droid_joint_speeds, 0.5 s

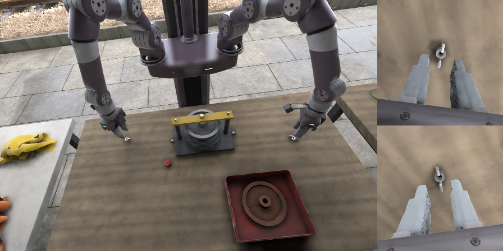R joints 28 27 26 105 0 21 -94, 373 -354 68, 0 0 -100, -91 41 0, 30. L joints 26 48 10 85 1 38 39, 475 389 69, -1 -1 -100, -91 41 0, 30. Torso joints 752. Base. Camera 855 -45 716, -59 -1 -81, 9 99 -8

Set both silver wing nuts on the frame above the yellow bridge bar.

[0.00, 0.00, 0.00, 0.00, 0.00, 0.00, 0.00, 0.69, 0.01, 0.01, 0.00, -0.01, 0.00, 0.00, -0.02, 0.68, 0.000, 0.000, 0.000, 0.000]
